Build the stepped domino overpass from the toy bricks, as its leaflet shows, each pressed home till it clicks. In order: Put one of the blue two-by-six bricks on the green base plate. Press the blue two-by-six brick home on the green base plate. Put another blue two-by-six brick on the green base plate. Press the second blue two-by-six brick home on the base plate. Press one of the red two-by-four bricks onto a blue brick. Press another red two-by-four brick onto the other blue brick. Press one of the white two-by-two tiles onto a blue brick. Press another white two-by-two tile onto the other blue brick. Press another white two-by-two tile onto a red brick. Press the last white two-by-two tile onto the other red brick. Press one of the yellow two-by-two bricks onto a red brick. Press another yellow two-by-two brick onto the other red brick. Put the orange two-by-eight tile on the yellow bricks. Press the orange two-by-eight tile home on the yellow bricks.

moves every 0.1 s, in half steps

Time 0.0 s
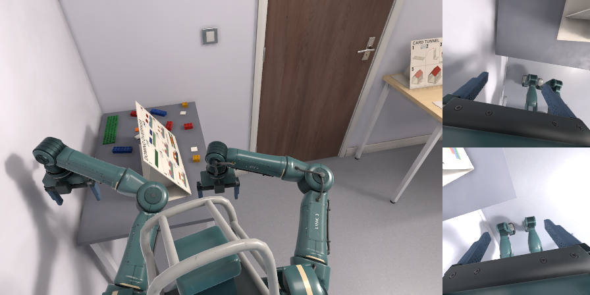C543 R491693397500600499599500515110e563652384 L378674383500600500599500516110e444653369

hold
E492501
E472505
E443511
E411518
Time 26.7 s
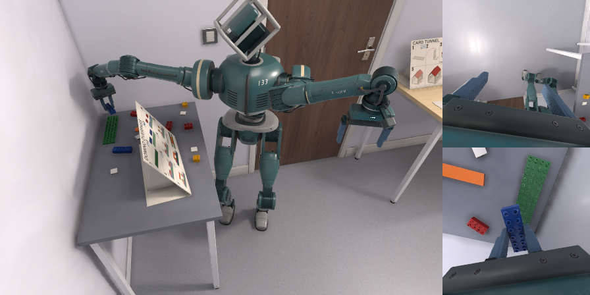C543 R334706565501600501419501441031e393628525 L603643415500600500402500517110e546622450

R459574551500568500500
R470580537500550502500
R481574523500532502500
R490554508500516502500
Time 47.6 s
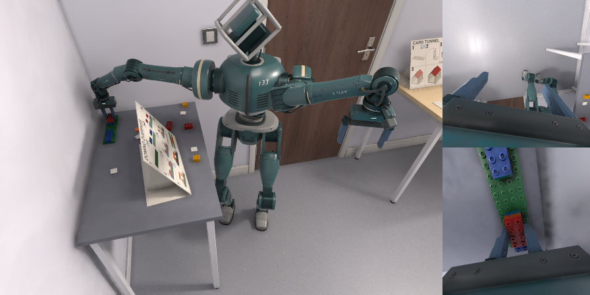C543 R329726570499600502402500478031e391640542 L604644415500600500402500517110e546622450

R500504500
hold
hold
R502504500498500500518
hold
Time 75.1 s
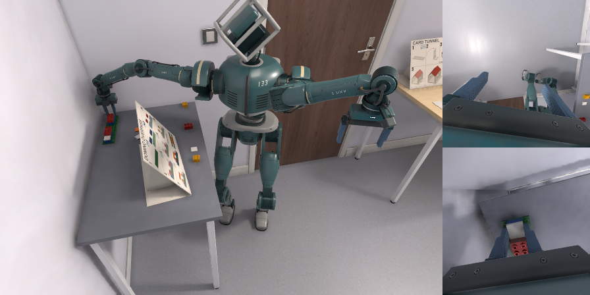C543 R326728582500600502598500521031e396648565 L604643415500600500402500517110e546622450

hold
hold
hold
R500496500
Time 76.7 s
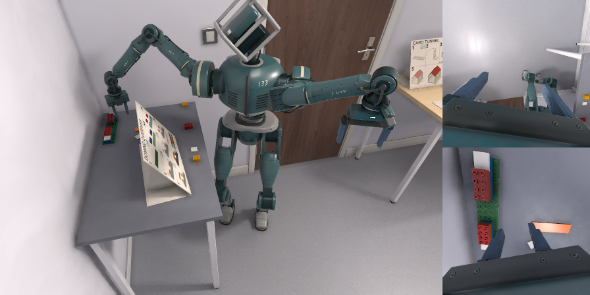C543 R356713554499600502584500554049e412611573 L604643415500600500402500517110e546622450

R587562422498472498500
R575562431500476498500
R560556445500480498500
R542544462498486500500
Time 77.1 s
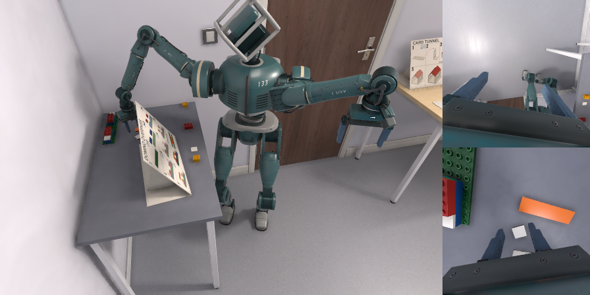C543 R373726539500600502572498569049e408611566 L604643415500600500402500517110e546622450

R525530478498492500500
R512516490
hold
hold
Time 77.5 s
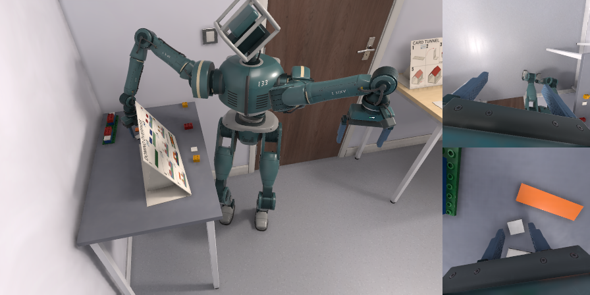C543 R376730536500600501570499572049e406612564 L603643415500600500402500517110e546622450

R500500500
hold
R500502500
R500508500500498500500
R500514500
R500518498
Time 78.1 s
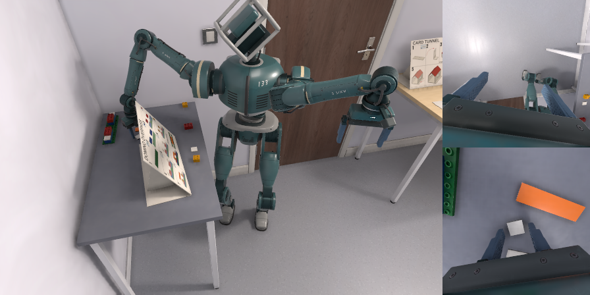C543 R376732536500600501569499572049e405613563 L604643415500600500402500517110e546622450

R500516498
R502512500
R500508500
R500504500
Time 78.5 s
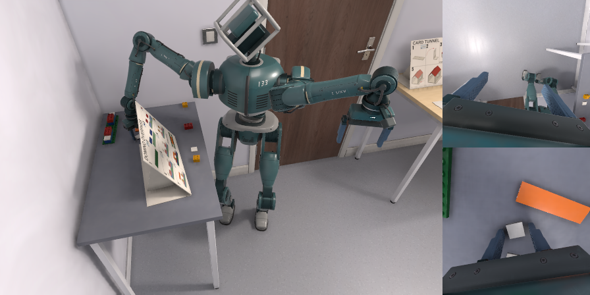C543 R376734536500600501569499572049e404615562 L604643415500600500402500517110e546622450

hold
hold
R500500500500500502460
R500500500500500502460
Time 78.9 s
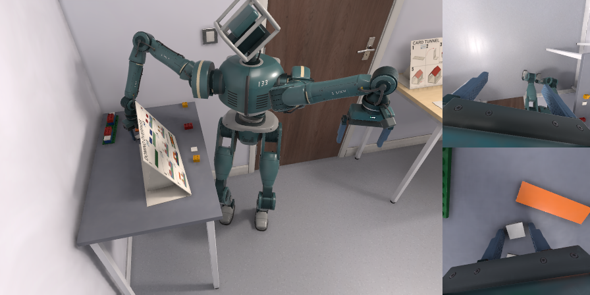C543 R376735536499600501569499572048e404615562 L604643415500600500402500517110e546622450

R500498500500500500460
R500500500500500500462
hold
R500500500
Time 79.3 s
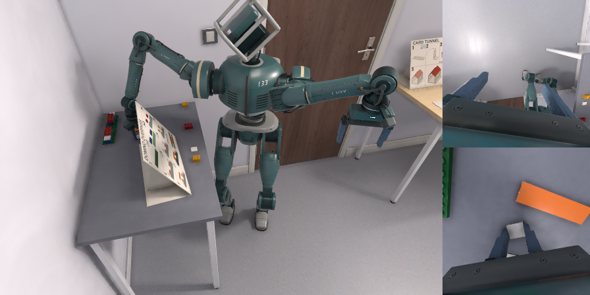C543 R376734536499600501569500572031e404615562 L604643415500600500402500517110e546622450

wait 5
R498500500
hold
hold
R495486505500502500500
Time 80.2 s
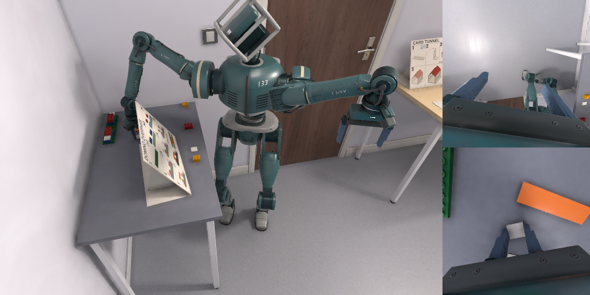C543 R376734536499600501569500572031e404615562 L603643415500600500402500517110e546622450

R485472513500506500500
R459460533500514500500
R435454550500522500500
R418456565500528498500
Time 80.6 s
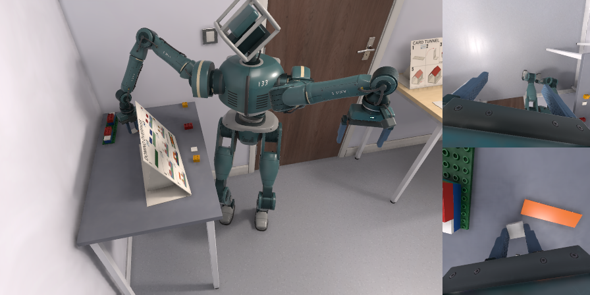C543 R368726543499600501576500565031e408613568 L604643415500600500402500517110e546622450

R410464572500532500500
R406472573500532500500
R406476573502532500500
R406484573502534500500
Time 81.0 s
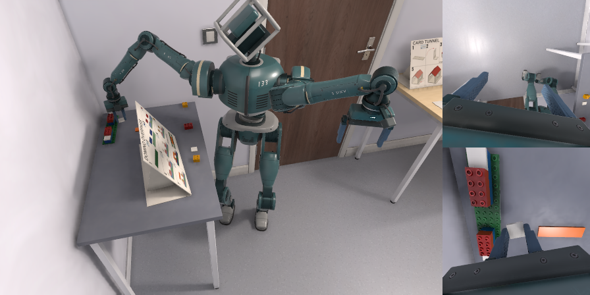C543 R348719558500600501589499545031e406619571 L604643415500600500402500517110e546622450

R408490573502534502500
R420498563500528502500
R435506550500522502500
R457512532502514502500
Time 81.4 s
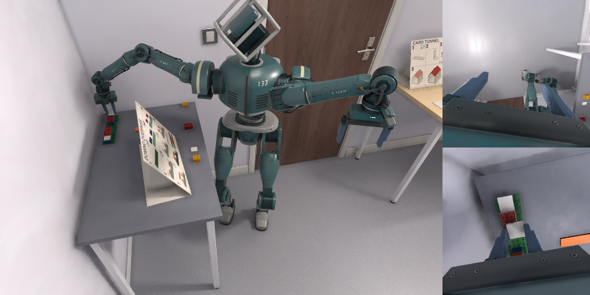C543 R331719572500600501597500525031e399633567 L603643415500600500402500517110e546622450

R476514516502508502500
R491510506
R497504504
hold
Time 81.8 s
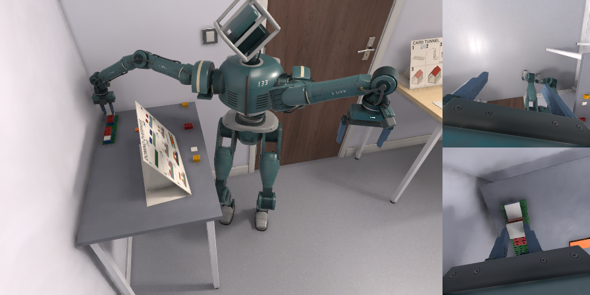C543 R328721574499600501598500521031e397637565 L604643415500600500402500517110e546622450

hold
R502504500
R502508498
R502508498
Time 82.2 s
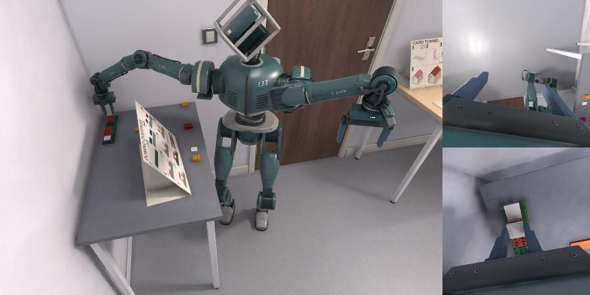C543 R328722574499600501598501521031e397637566 L604643415500600500402500517110e546622450

R500508500
R500516500
R500524500
R500524500
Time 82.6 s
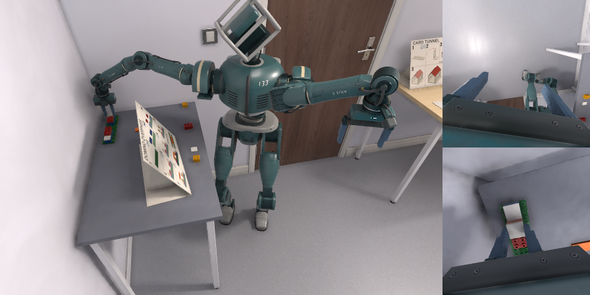C543 R328723574499600501598501521031e397639565 L604644414500600500402500517110e546622450

hold
R500512498
R500502498
hold
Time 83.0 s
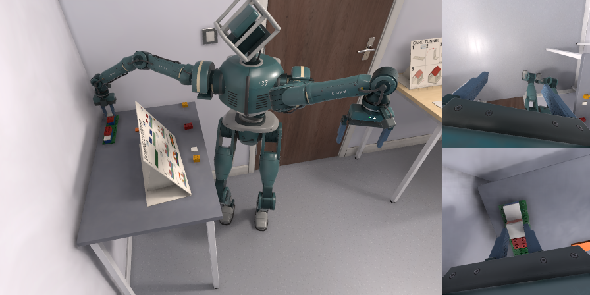C543 R328723574499600501598501521031e397638565 L603643415500600500402500517110e546622450

R500500500
hold
hold
R500500500500500500518
hold
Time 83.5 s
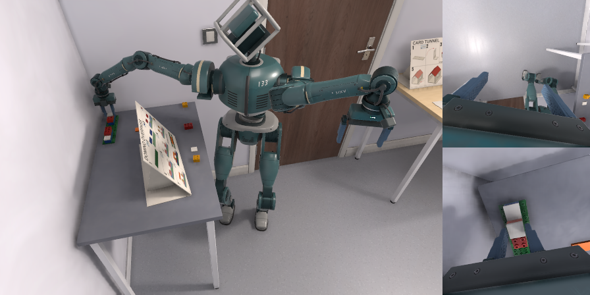C543 R328723574499600501598501521040e397638565 L603643415500600500402500517110e546622450

hold
hold
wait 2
R502494500
R504482499
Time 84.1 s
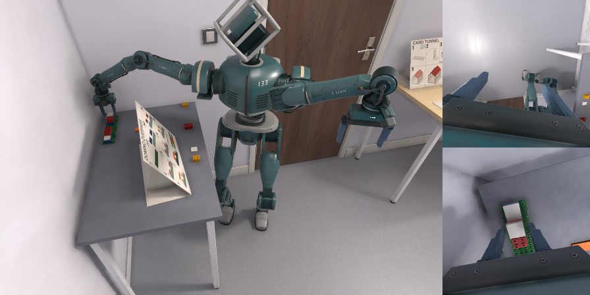C543 R328723574499600501598501521049e397638565 L603643415500600500402500517110e546622450

R516466499
R539454500
R547456499
R539472498
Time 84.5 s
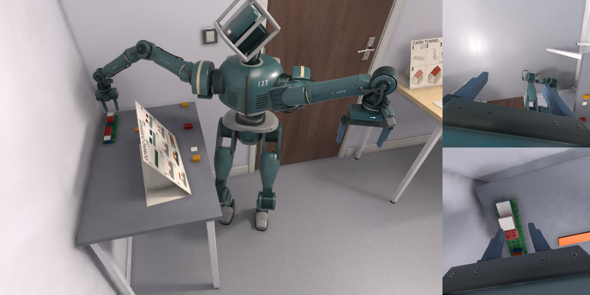C543 R335714574499600502598501521049e403626571 L604643415500600500402500517110e546622450

R525488497
hold
hold
hold
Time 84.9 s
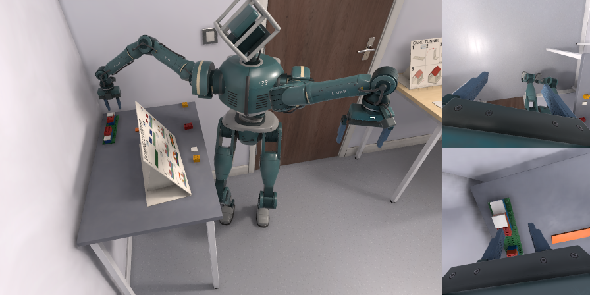C543 R338712573499600502598501521049e405623572 L604643415500600500402500517110e546622450

B499501500
B491504504
B477509512
R504498503500500500500 B463514519
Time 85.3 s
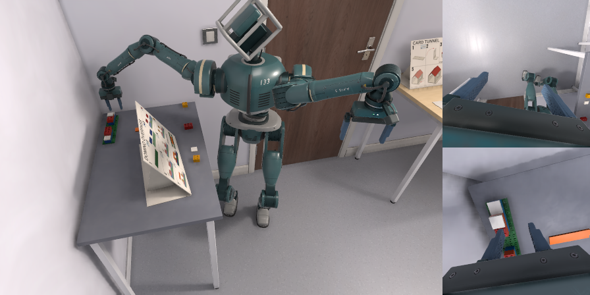C543 R341713574499600502597500523049e407623574 L610643422500600500401500515110e550622454

B454517523
B453517523
B460515520
B473510514
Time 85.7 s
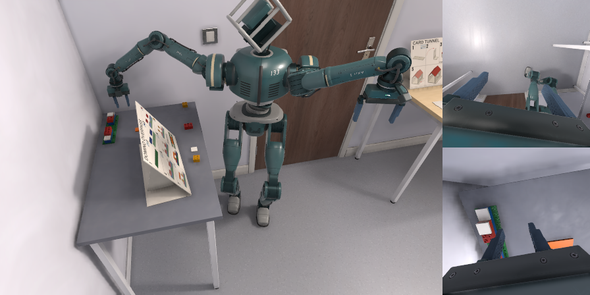C543 R349712580499600501596501529049e415622584 L627643446500600500400500509110e565622474

B489504506
hold
hold
hold
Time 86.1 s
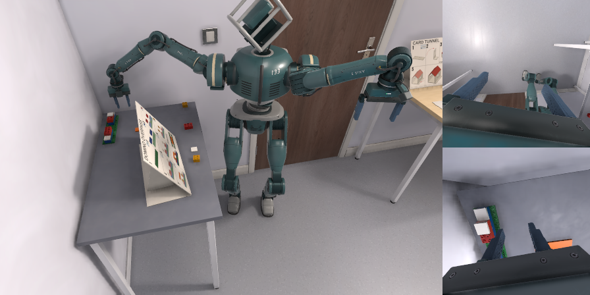C543 R349713580499600502595500530049e416623585 L628643446500600500400500508110e568622477

hold
hold
hold
hold
R500490500e500490500 L500490500e500490500
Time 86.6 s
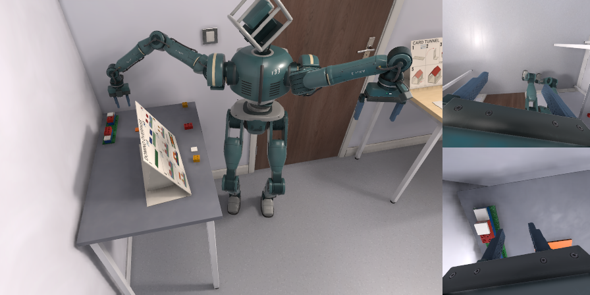C543 R349713580499600502595500530049e416623585 L628643446500600500400500508110e567622476

R500474500e500474500 L500474500e500474500
R500460500e500460500 L500460500e500460500
R500450500e502454501 L500450500e502454501
R500448500e502454501 L500448500e504452501
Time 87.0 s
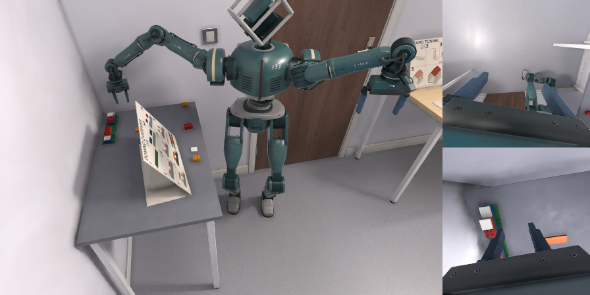C543 R349704580499600502595501530049e416615585 L628635447500600500400500508110e568614477

R500454500e502456501 L500454500e502456501
R502460501e500458500 L500460500e500460500
R500468500e498464499 L500468500e498464499
R500482500e496476499 L500482500e496474499
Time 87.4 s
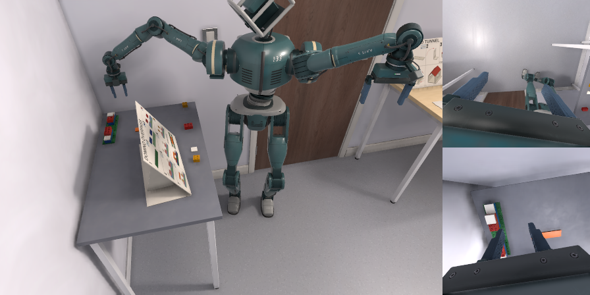C543 R349695580499600502595501530049e416606585 L628626447500600500400500508110e568605477

R500496500
hold
hold
hold
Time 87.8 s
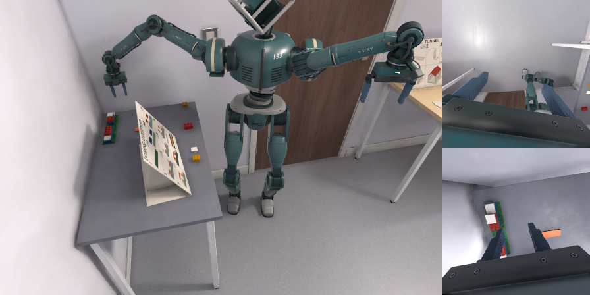C543 R349695580499600502595500530049e416605585 L628626447500600500400500508110e567604477

R513496498500490500500
R531496495500478500500
R555500489500462500500
R578508484500446500500
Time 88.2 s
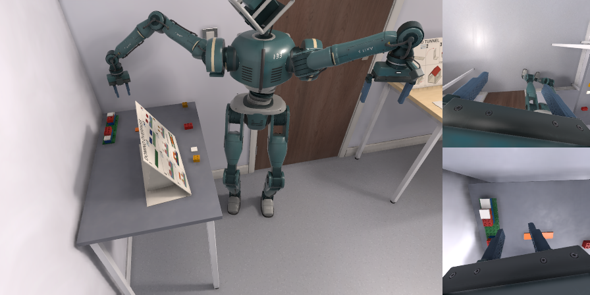C543 R356695579499600501589500545049e420600588 L628625447500600500400500508110e567604477

R592514477500434500500
R598518471500428500500
R597522468501428498500
R598524465501428498500
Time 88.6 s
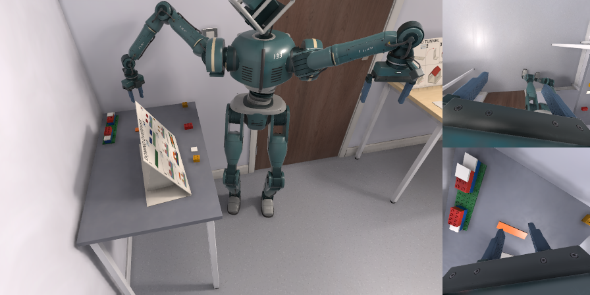C543 R376699573499600501555500583049e428593593 L628625447500600500400500508110e567604477

R597526462501428498500
R596528458501430498500
R595530453501432498500
R594532451501436498500
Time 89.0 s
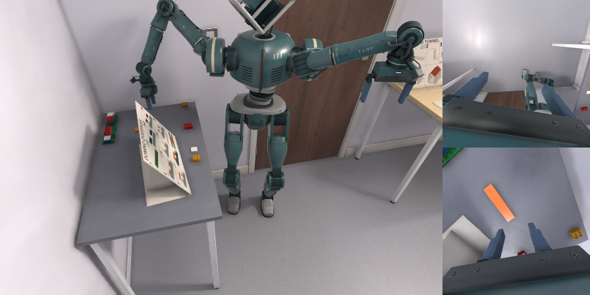C543 R397705564499600501505499600049e430589592 L628625447500600500400500508110e567604477

R594534445501440498500
R594536438500444500500e465500442
R593536434500450500500e459520450
R591536427501456498500e451546469
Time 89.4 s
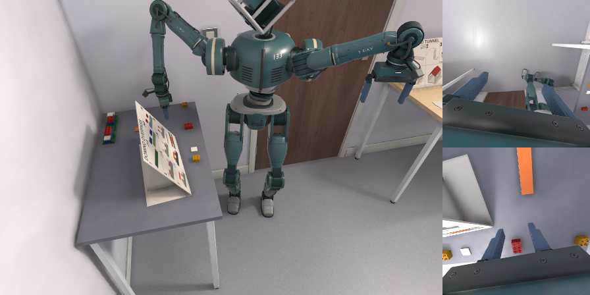C543 R418712551499600502463498593049e423589581 L628626446500600500400500508110e567604477

R586536421501466498500e444572479
R581534418498478499500
R578532415498492501500
R576530412500506500500
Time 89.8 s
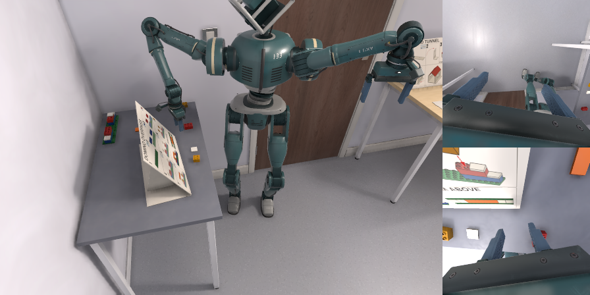C543 R436720534500600501447499585049e411608575 L628625447500600500400500508110e567604477

R572528411500522500500
R568526412500534500500
R557524427500538500500
R546522445500538500500
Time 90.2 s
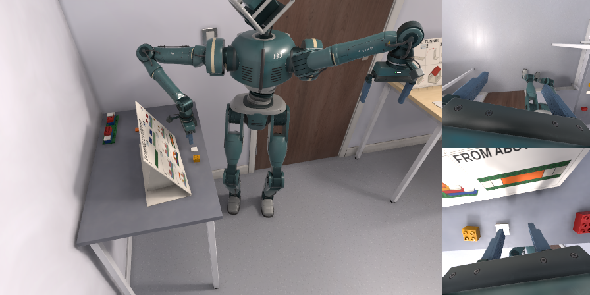C543 R450726515500600502466498594049e404632559 L628625447500600500400500508110e567604477

R529520465500528500500
R515518484498514499500
R506510493498506499500
R502504499
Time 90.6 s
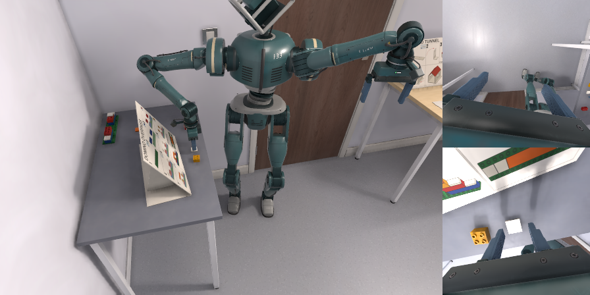C543 R455730511500600502480498598049e405640554 L628625447500600500400500508110e567604477

hold
hold
R501506498
R499514496499500502500
R499520496
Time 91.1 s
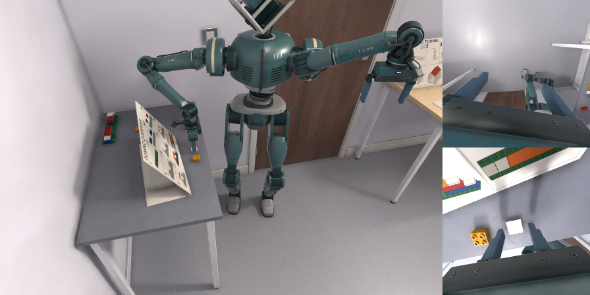C543 R455731510499600501480499598049e405641553 L628625447500600500400500508110e567604477

R501522496
R501516498
R500510500
hold
